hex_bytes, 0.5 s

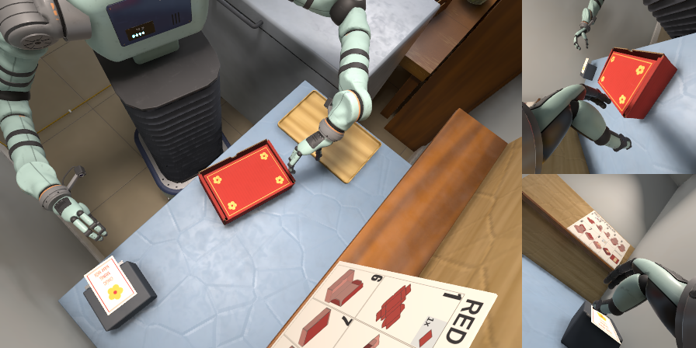R -308 767 139, 66 57 -49, 38 -82 -43, 33, tips 12 17 105, 17 62 105, 3 62 106. L 191 769 334, 11 97 -24, 91 0 42, 68, tips 13 1 104, 18 -79 105, 3 -80 105. Base. Camera 903, 9 93 36, 100 -9 0

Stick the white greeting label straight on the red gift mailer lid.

4B36AD8B761C8AB7B39868008008008008008008008008007F98018027EA7E4804276800800800800800800800800800800800800
